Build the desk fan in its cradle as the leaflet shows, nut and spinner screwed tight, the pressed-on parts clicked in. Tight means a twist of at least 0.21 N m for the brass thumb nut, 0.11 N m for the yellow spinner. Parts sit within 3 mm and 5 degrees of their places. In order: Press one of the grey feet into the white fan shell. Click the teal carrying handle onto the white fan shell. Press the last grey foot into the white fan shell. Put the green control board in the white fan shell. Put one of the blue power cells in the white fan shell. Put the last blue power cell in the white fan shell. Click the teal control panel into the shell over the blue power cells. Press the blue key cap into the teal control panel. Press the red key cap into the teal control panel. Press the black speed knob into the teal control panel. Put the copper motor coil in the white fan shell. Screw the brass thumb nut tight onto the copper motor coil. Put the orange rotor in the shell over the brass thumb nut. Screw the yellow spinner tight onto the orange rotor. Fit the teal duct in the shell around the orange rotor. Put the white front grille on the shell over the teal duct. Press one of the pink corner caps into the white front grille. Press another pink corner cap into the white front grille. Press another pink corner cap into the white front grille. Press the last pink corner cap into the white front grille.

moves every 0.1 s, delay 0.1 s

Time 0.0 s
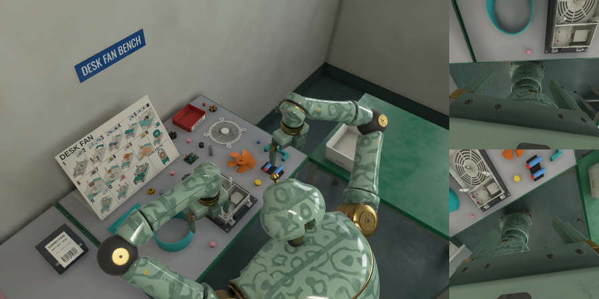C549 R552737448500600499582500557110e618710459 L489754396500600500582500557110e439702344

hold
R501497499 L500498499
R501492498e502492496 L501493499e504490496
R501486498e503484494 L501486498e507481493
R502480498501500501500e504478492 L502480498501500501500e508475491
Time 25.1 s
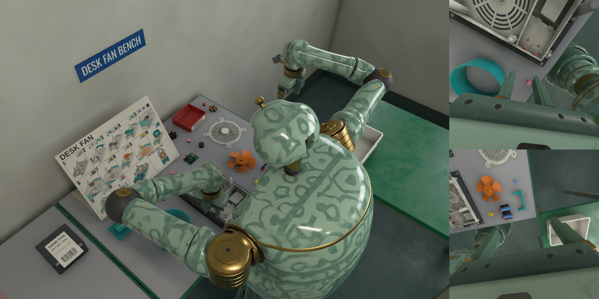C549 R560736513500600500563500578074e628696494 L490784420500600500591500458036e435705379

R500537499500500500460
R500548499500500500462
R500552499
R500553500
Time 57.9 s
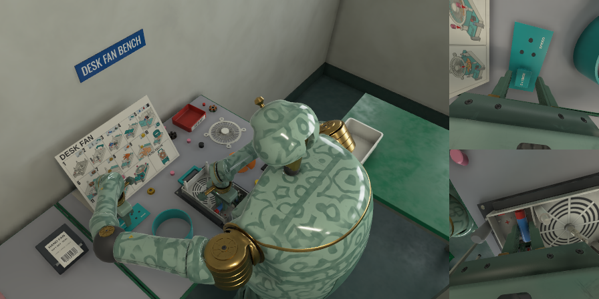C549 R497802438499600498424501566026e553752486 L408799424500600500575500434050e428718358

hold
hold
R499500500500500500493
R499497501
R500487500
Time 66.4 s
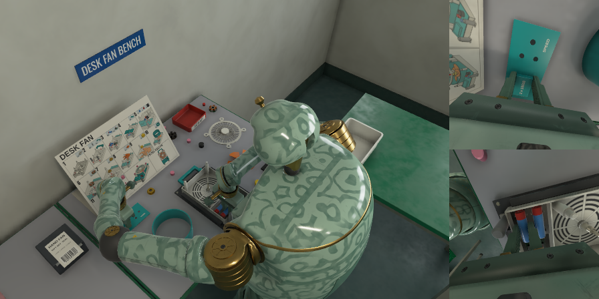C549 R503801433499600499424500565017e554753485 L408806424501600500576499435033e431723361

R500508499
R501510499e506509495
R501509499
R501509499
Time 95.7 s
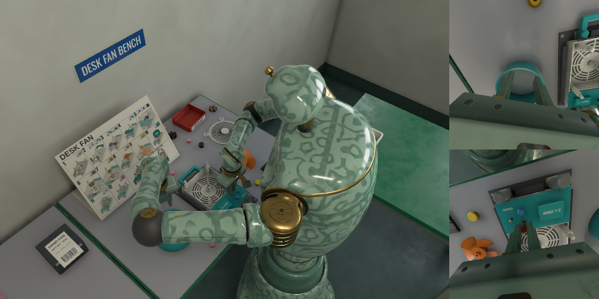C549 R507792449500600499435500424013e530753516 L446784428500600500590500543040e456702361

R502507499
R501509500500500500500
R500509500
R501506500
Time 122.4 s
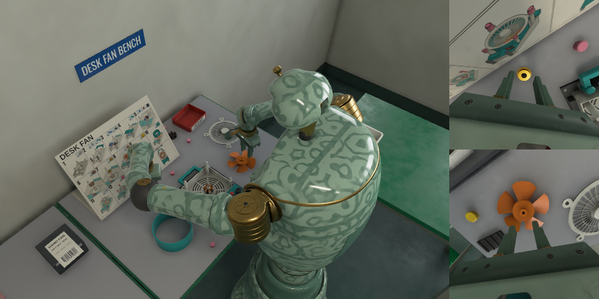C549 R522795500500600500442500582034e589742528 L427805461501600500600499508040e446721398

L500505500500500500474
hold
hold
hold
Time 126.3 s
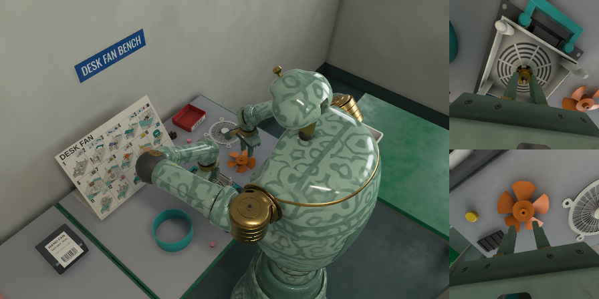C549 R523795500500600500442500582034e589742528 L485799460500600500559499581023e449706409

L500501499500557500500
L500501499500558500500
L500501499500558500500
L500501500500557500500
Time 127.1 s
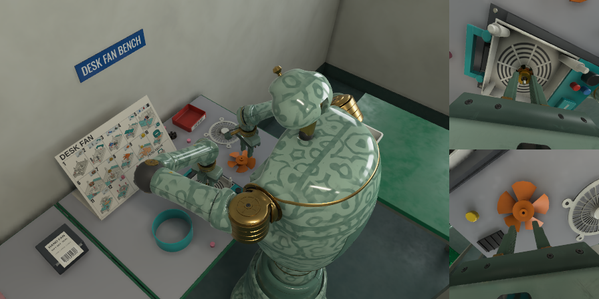C549 R523795500500600500442500582034e589742528 L485799460500600501573500432023e448712406

L501501499500557500500
L501501499500557501500
L501501499500558500500
L501501499500558500500
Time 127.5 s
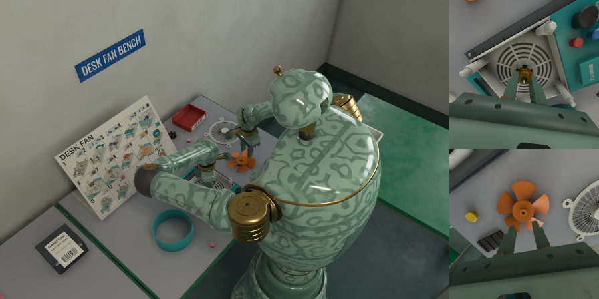C549 R523795500500600500442500582034e589742528 L485799461500600501508501400023e448714405

L500501499500557500500
L500501499500557500500
L500501498500557500500
L500502498500557500500
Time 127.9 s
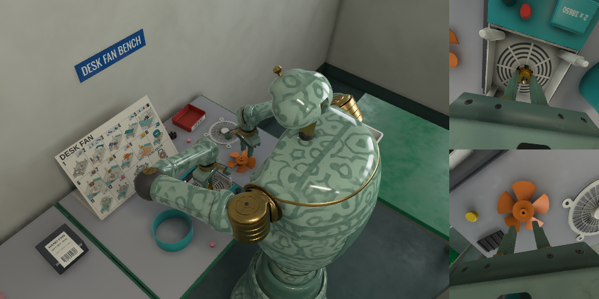C549 R523795500500600500442500582034e589742528 L485799461501600501431501428023e448717404

L500502498500557500500
L500502498500558500500
L500502498500557500500e500503499
L500502498500557501500
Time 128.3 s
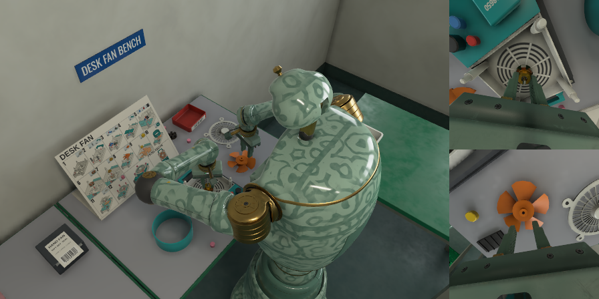C549 R523795500500600500442500582034e589742528 L485799461501600501401501515023e448719402

L500502498500554501500
L499501498499534500500
hold
hold
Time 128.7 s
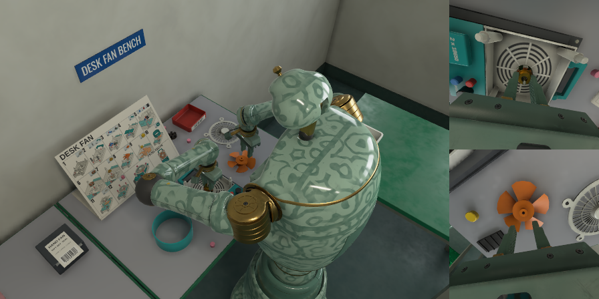C549 R523795500500600500442500582034e589742528 L485799461501600501427500568023e448720402

hold
L499501498500500500512
hold
hold
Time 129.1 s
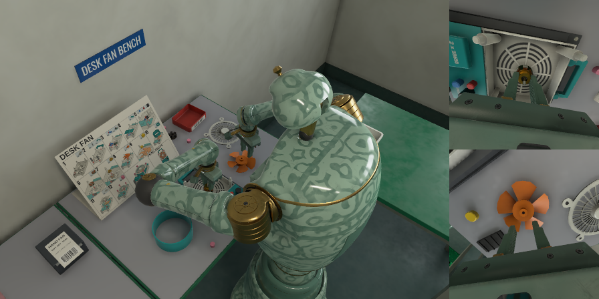C549 R523795500500600500442500582034e589742528 L485799460501600501428500570035e448721402

hold
L501499500499487500500
L501498500499465500500
L500498500500449500500
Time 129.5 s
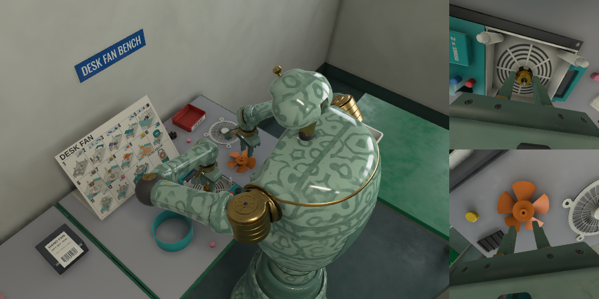C549 R523795500500600500442500582034e589742528 L485799460501600500419501558035e448720402

L500499500500444501500
L500500500500444500500
L501500500500443500500
L500499499500443500500
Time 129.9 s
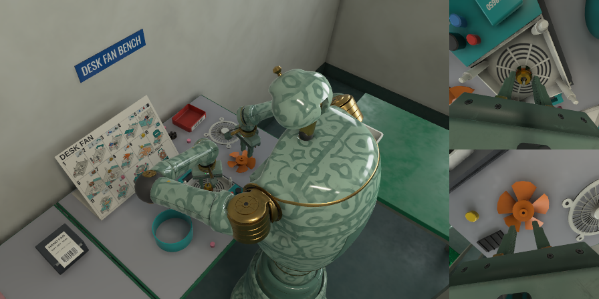C549 R523795500500600500442500582034e589742528 L485799460501600500402501480035e448718403

L501499499500444500500
L501500500500443500500
L500500500500443500500
L500499500500443500500
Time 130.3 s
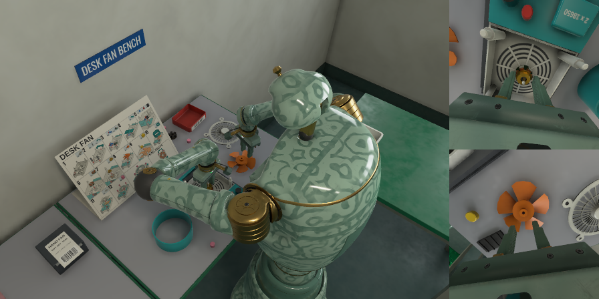C549 R523795500500600500442500582034e589742528 L485799460501600500450501413035e448716404

L501499499500444500500
L501499500500443500500e501490505
L500500500500443500500
L500500500499444500500
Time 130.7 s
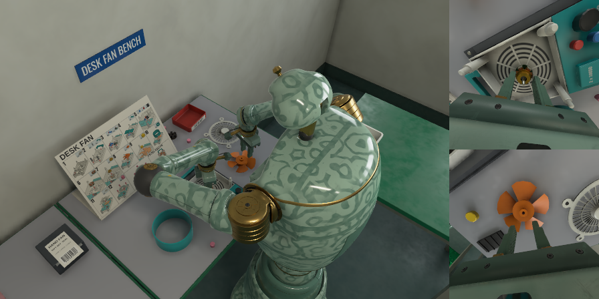C549 R523795500500600500442500582034e589742528 L485799460500600501532501405035e448713405

L500499500499443500500
L500499500500444500500
L501500499500443500500
L500500499500443500500
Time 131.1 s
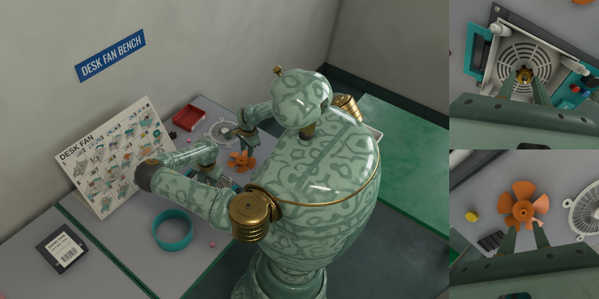C549 R523795500500600500442500582034e589742528 L485799460500600500592500461035e448710407

L500499500500443500500
L500499500500444500500
L501499500500444500500
L501500500500444500500
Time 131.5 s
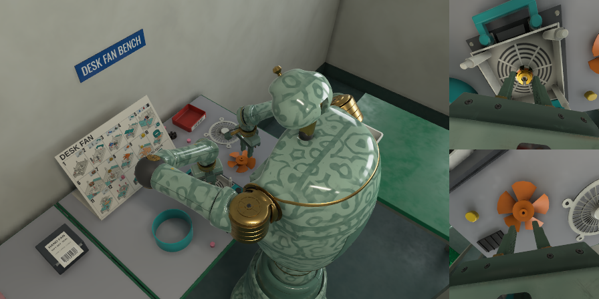C549 R523795500500600500442500582034e589742528 L485799460500600500590500543035e449707408

L501500500500443500500
L500499500500443500500e503489505
L500499499500443500500
L500499500500456500479
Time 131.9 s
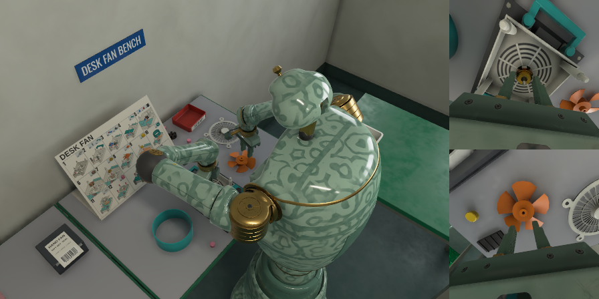C549 R523795500500600500442500582034e589742527 L485799460500600500528500596035e450704411

L500500500500478500500
hold
hold
L500500499500513500500
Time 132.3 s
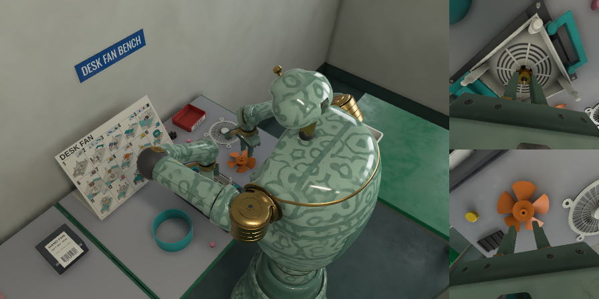C549 R523795500500600500442500582034e589742527 L485799460500600500498500600023e451702412

L500500499500536500500
L500500499500552500500
L500500499500557500500
L500500499500557500500
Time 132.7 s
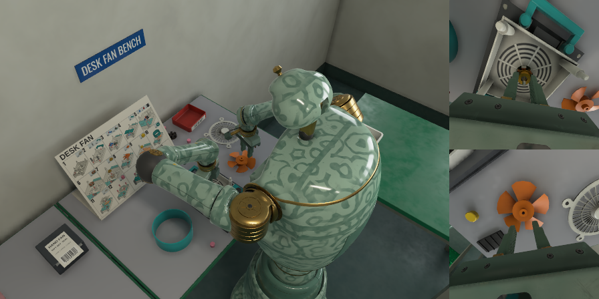C549 R523795500500600500442500582034e590742527 L485799460500600500551500586023e450704410

L500500499500557500500
L500500499500557500500
L500500499500557500500
L500500499500558500500
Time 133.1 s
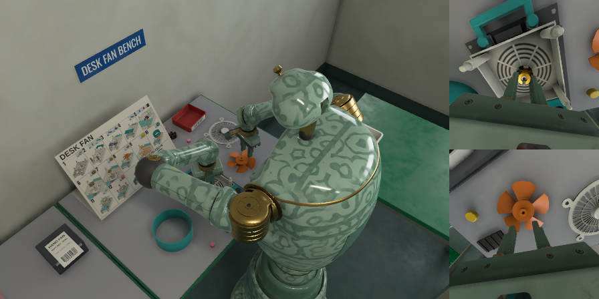C549 R523795500500600500442500582034e590742527 L485799461500600500598500519023e449708408

L500500499500558500500
L500500499500557500500
L500500499500557500500
L500500499500557500500
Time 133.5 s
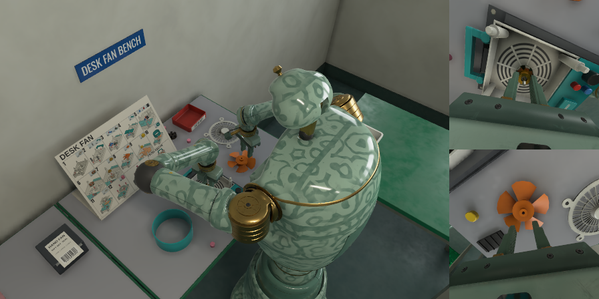C549 R523795500500600500442500582034e590742527 L485799461500600500578500438023e448711406

L500500499500557500500
L500500499500557500500
L500500499500557500500e499503498
L500500499500557500500
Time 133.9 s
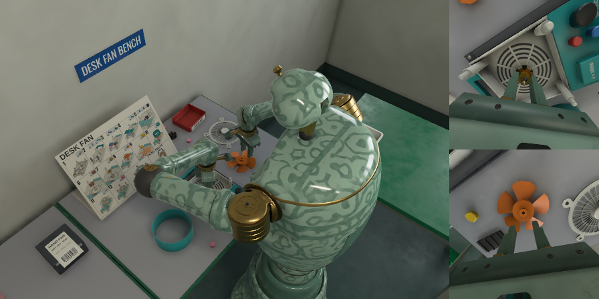C549 R523795500500600500442500582034e589742527 L485799461501600501494501400023e448714405

L500500499500557500500
L500500499500558500500
L500500499500557500500
L500500499500557500500
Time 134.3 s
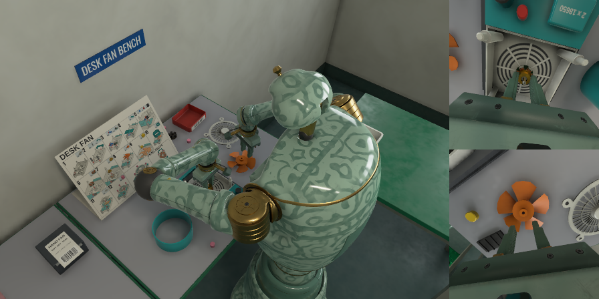C549 R523795500500600500442500582034e589742528 L485799460501600500428501431023e448716404

L500500499500557500500
L500500499500558500500
L500500499500557500500
L500500499500557500500
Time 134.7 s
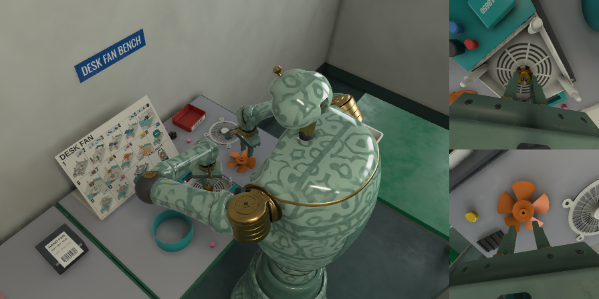C549 R523795500500600500442500582034e589742528 L485799461501600500400501509023e448719403

L500500499500557500500
L500500499500545500500
L500500499500522500500
hold
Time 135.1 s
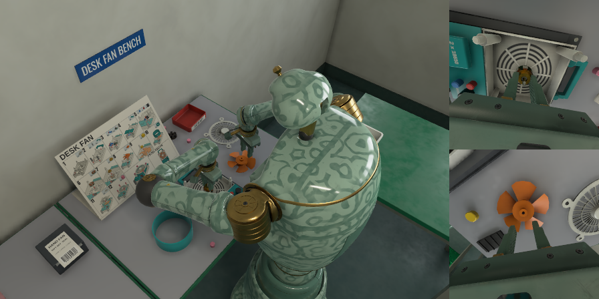C549 R523795500500600500442500582034e589742528 L485799461501600500430500572023e448721402

hold
L500500499500499500512
hold
hold
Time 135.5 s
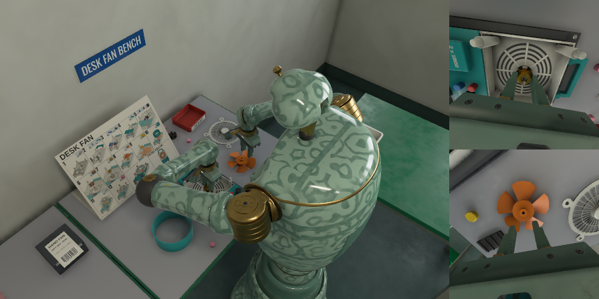C549 R523795500500600500442500582034e589742528 L485799460501600500431500573035e448722402

L501500499500500500500
L501500500500496500500
L500500500500477500500e500494503
L500499500500456500500
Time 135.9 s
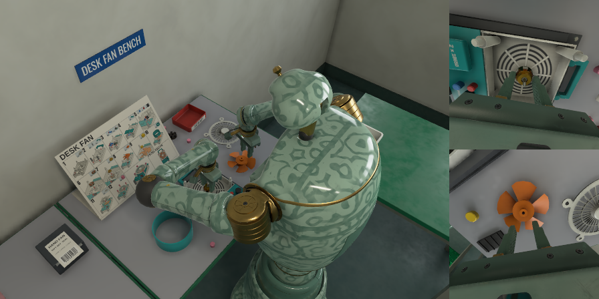C549 R523795500500600500442500582034e589742528 L485800460501600500422500562035e448721402

L500499500500445500500
L501499500500443500500
L500499500500443501500
L500499500500443501500
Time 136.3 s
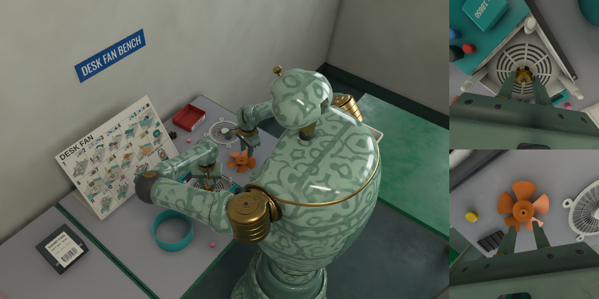C549 R523795500500600500442500582034e589742527 L485799460500600500401500484035e448718403

L500500500500443500500
L501500499500444500500
L501499499500444500500
L501499500500443500500
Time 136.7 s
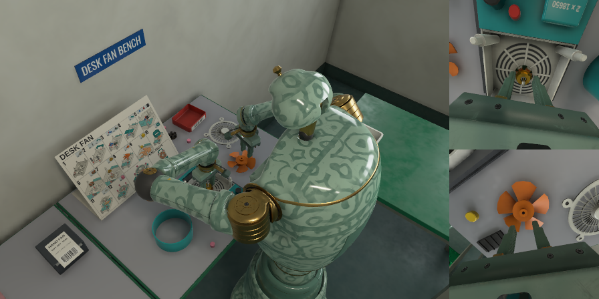C549 R523795500500600500442500582034e589742527 L485799460500600500446500416035e448716404

L500500500500443500500
L500500500500444500500
L500499500500443500500
L500499500500443500500e501490505
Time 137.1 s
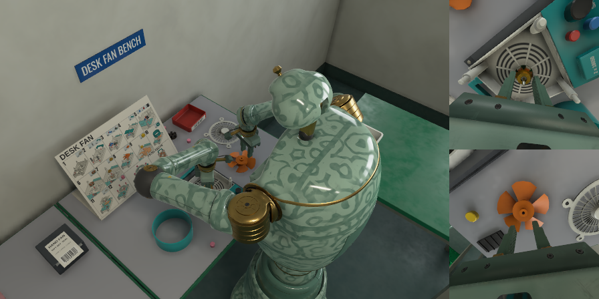C549 R523795500500600500442500582034e589742527 L485799460501600500517500401035e448715405

L500499499500443500500
L501500499500443500500
L501500500500443500500
L500499500500444500500
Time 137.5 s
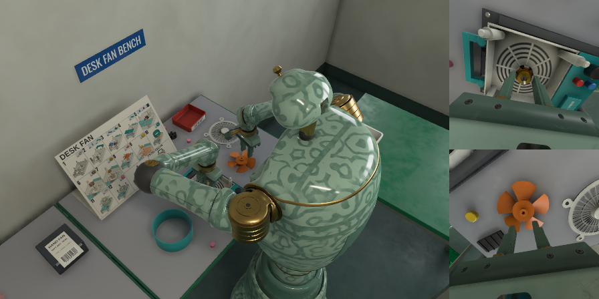C549 R523795500500600500442500582034e589742528 L485799460500600500585500448035e448711407

L500499500500444500500
L500499500500443500500
L500500500500443500500
L501499500500443500500
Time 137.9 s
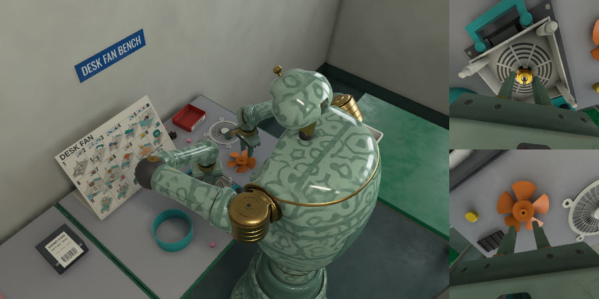C549 R523795500500600500442500582034e589742528 L485799460500600500596500529035e449708408

L501499499500443500500
L501500499500444499500
L500500500500444500500
L500499500500447500479e504490507
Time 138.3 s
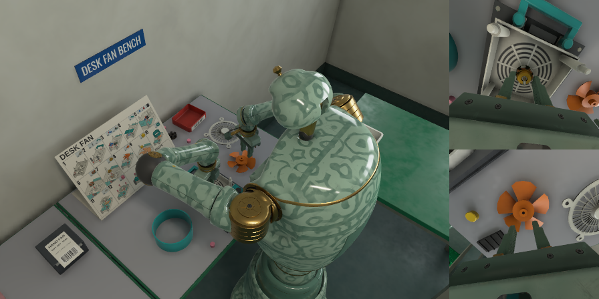C549 R523795500500600500442500582034e589742528 L485799460500600500532500595035e450705410

L500499500500466500500
hold
hold
L500500499500504500500
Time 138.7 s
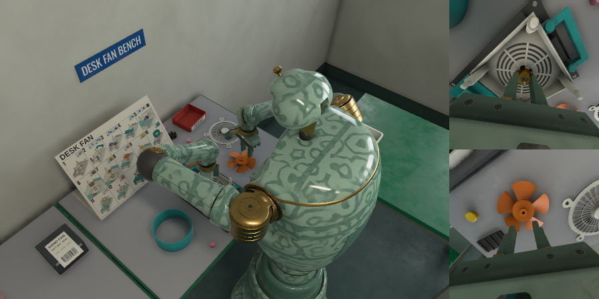C549 R523795500500600500442500582034e589742528 L485799460500600500503500600023e450703411

L500500499500524500500
L500500499500545500500
L500500499500554500500
L500500499500556500500
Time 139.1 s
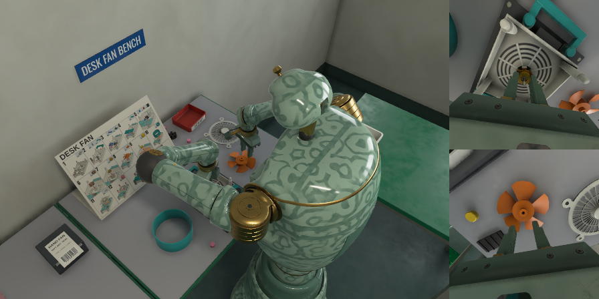C549 R523795500500600500442500582034e589742528 L485799460500600500546500589023e450704411

L500500499500557500500
L500500499500557500500
L500500499500557500500
L500500499500557500500
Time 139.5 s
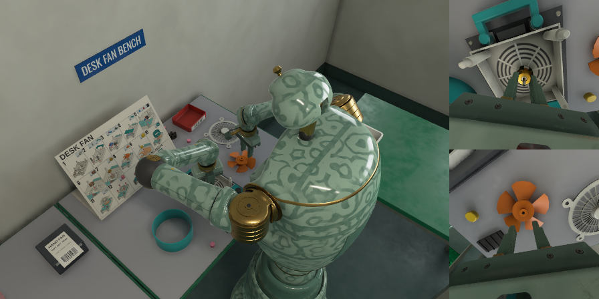C549 R523795500500600500442500582034e589742528 L485799460500600500599500515023e449709408

L500500499500557500500
L500500499500557500500
L500500499500556500500
L500500499500556500500
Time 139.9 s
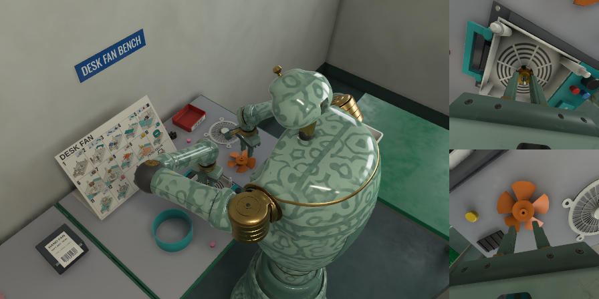C549 R523795500500600500442500582034e589742528 L485799460500600500583500444023e448711407

L500500499500557500500
L500500499500557500500
L500500499500557500500
L500500499500557500500e500503498
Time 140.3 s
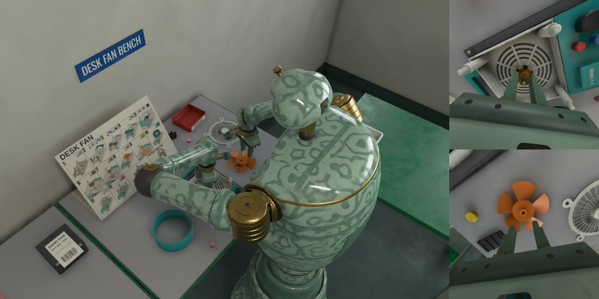C549 R523795500500600500442500582034e589742528 L485800461500600500503500400023e448715405

L500500499500557500500
L500500499500557500500
L500500499500556500500
L500500499500557500500
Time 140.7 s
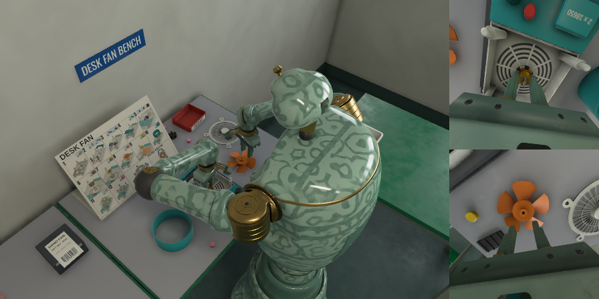C549 R523795500500600500442500582034e590742527 L485800461501600500427501431023e448717404

L500500499500557500500
L500500499500557500500
L500500499500557500500
L500500498500556500500
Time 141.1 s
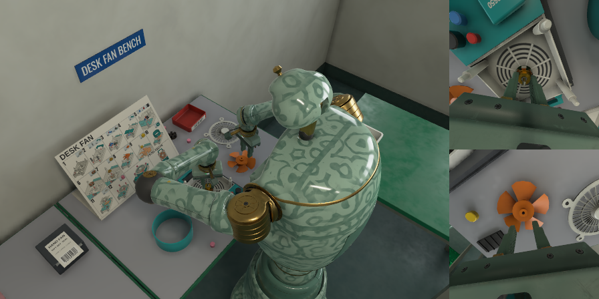C549 R523795500500600500442500582034e590742527 L485800461501600500400501509023e448719403

L500500498500557500500
L500500498500553500500
L500500499500534500500
hold
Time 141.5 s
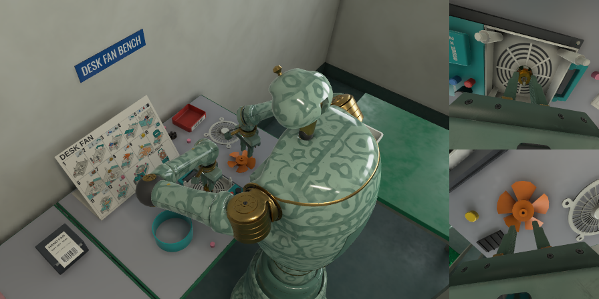C549 R523795500500600500442500582034e590742527 L485800461501600500430500572023e448722402

hold
hold
L500500498500500500512
hold
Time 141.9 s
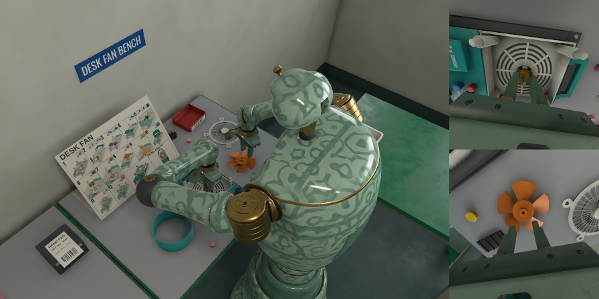C549 R523795500500600500442500582034e590742527 L485800460501600500432500573036e448722402

hold
hold
L500499501500487500500
L500499500500464500500
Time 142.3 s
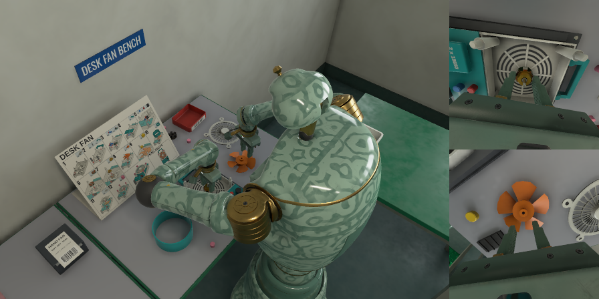C549 R523795500500600500442500582034e589742527 L485800460501600500430500571035e448722401

L501500500500448500500e500492505
L501500500500443500500
L500499500500443501500
L500499500500443500500
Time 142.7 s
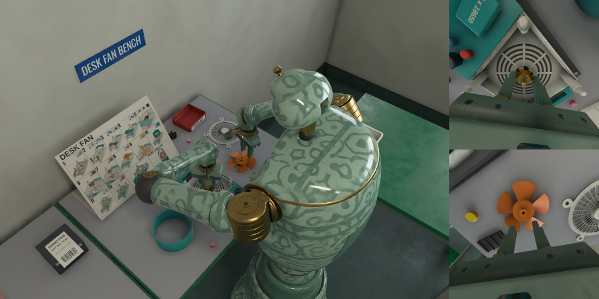C549 R523795500500600500442500582034e589742527 L485800460501600500400501504035e448719403

L500499500500442500500
L500500499500442500500
L500500500500443500500
L500499500500442500500
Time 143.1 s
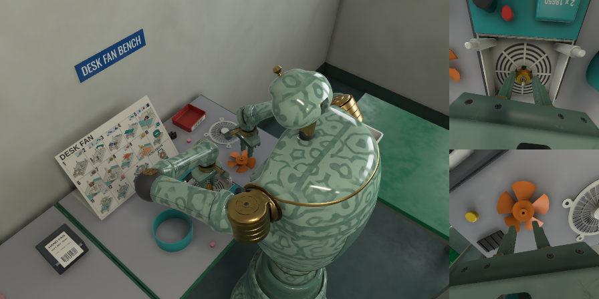C549 R523795500500600500442500582034e589742528 L485800460501600500440501420035e448717404

L500499500500443500500
L501499500500443500500
L501500500500442500500
L501500499500443500500
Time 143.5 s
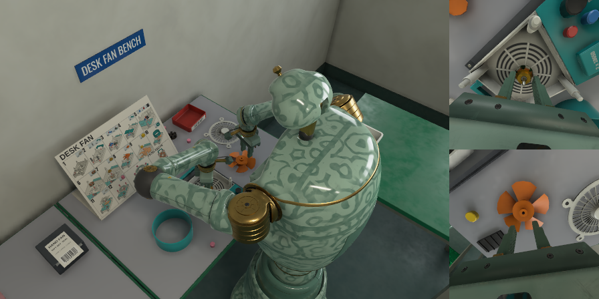C549 R523795500500600500442500582034e589742527 L485800460501600501510501400035e448715405

L500499499500443500500e501490505
L500499500500443500500
L500500500499442500500
L501500500500442500500
